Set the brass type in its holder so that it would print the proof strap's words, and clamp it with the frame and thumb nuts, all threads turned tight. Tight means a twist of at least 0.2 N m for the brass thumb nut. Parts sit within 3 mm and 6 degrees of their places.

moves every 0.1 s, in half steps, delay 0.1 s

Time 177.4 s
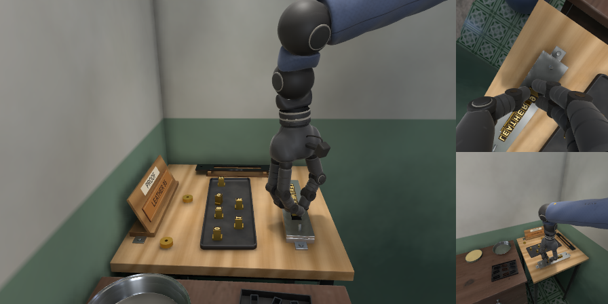C521 R534587401510600498410508457004t500486677i515509677m485516678e628466419

R496500498499500502500
R503502499501500512500
R509502500501500522500
R511502500501500522500t500502499m500495498
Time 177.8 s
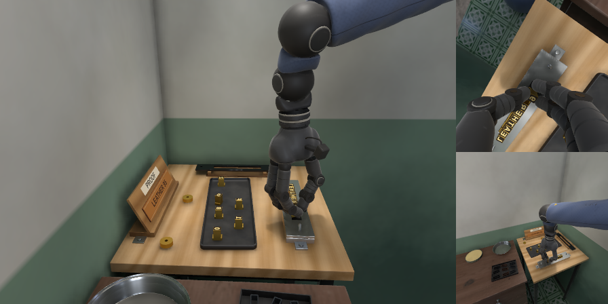C521 R534588402507600498410505457004t500486677i515509677m485516678e631467420

R507500499502500516500
R502500496
hold
hold
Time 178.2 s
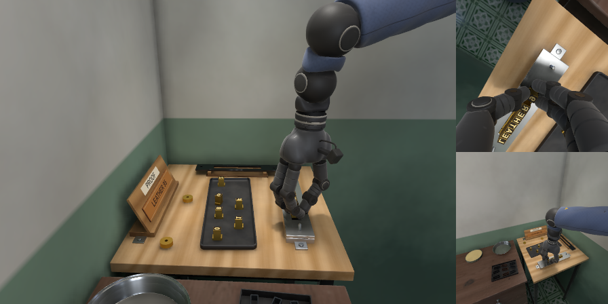C521 R535589402495600499410495457005t500485677i515509677m485516678e641470425

Rt500503499
hold
hold
Rt500502499m500497499
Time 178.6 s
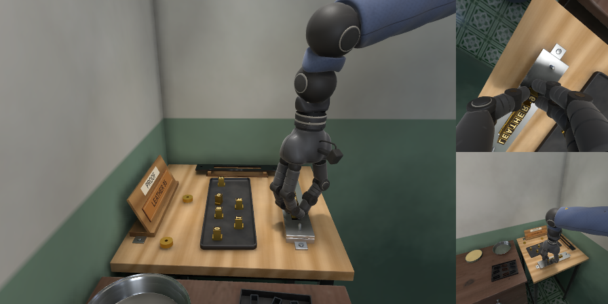C521 R535589402495600499410495457005t500485677i515509677m485516678e641470425

Rt500499500m500499500
Rt500498500i500502500m500502500
Rt500497500i500503500m500503500
Rt500496500i500505500m500504500
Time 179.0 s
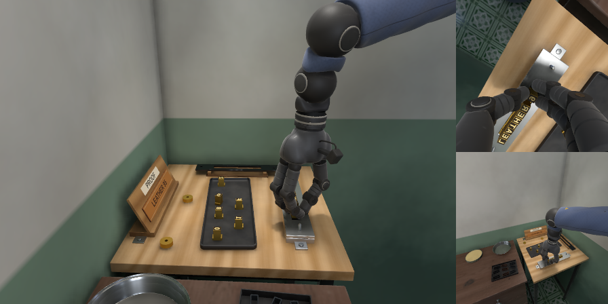C521 R535589402495600499410495457006t500484677i515509677m485516679e641470425

Ri500505500
Ri500506501m500500499
Rm500499500
R501490498i500503501m500499500
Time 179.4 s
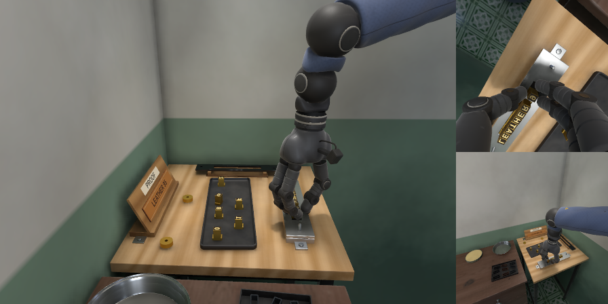C521 R535589402495600499410495457015t500480677i515516677m485519678e641470425

R501476498i500502500
R494470499500498500500
R480474504500496500500i500501500e486488492
R457484518501492498500e461490485
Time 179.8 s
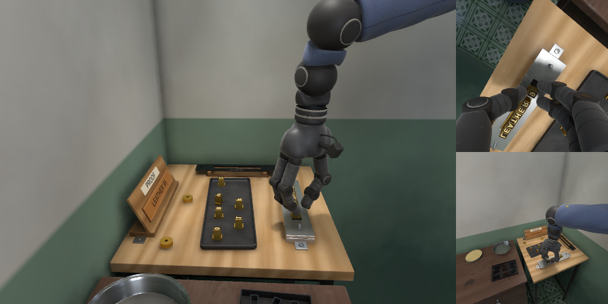C521 R535585402495600499410495456016t500480677i515518678m485519678e642468424

R427492531501486498500e430496475
R404498543503482497500e407502467
R395500547503480497500e397504461
R393496548503478497500
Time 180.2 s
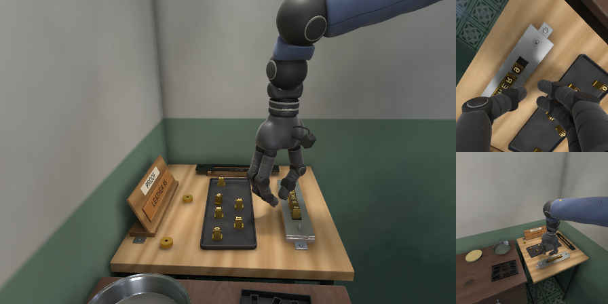C521 R518583410497600499416497447016t500480677i515518678m485519678e623466416

R393496548503478497500
R402498544503480499500
R417502539504484500500e405522449
R444506527504490500500
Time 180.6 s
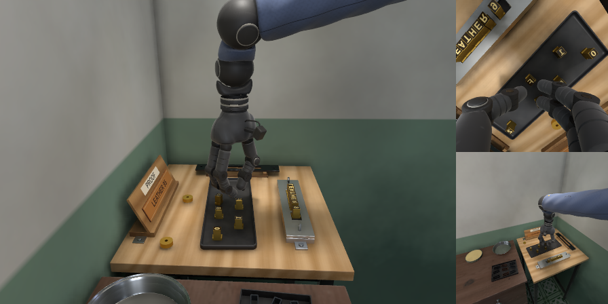C521 R498583419500600498424499436016t500480677i515518678m485519678e605469408

R471504511504494502500
R490502502
hold
hold
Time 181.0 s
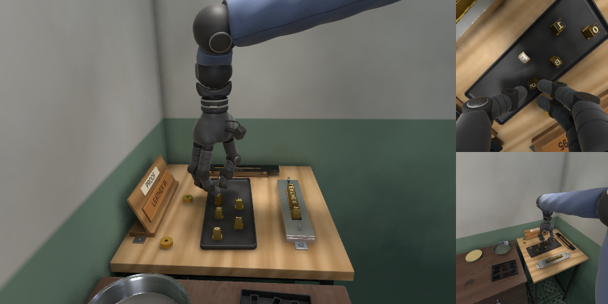C521 R490585423500600500427500431016t500480677i515518678m485519678e596471403

hold
R499504497
R499510497501500498500
R499516497
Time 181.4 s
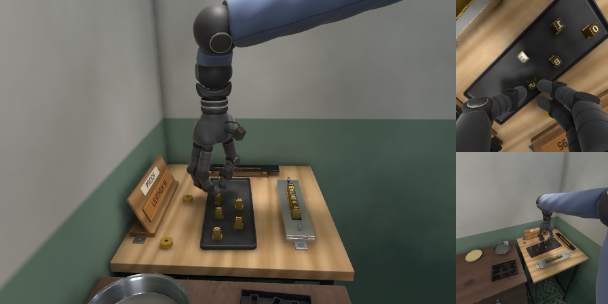C521 R489585423499600500427500431016t500480677i515518678m485519678e596471403

R500518496
R502516496
R501512498t500505500i500496500m500495500
hold
